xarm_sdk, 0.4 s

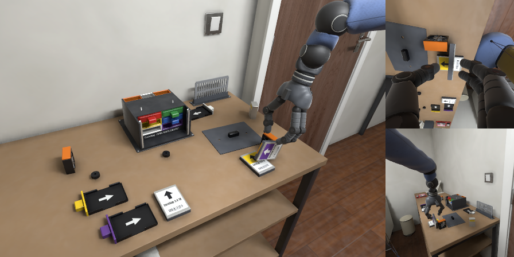R 627 -326 912, 2 26 -96, -100 1 -1, 44, tips 0 -34 177, 15 32 178, -15 32 178. Base. Camera 187 274 1388, 70 -44 -56, -51 -86 4
arm.set_servo_cartesian([627.5, -325.6, 912.2, -179.2, 15.2, -90.4])
arm.set_gripper_position(245)
arm.move_thumb(0.0, -34.1, 176.5)
arm.move_index(15.2, 32.2, 177.9)
arm.move_middle(-15.2, 32.3, 178.0)
base.move(0.0, 0.0, 0.0)

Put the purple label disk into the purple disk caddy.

arm.set_servo_cartesian([627.1, -323.6, 895.1, -179.3, 17.1, -90.4])
arm.set_gripper_position(190)
arm.move_thumb(0.0, -29.1, 176.5)
arm.move_index(15.2, 27.2, 177.9)
arm.move_middle(-15.2, 27.3, 178.0)
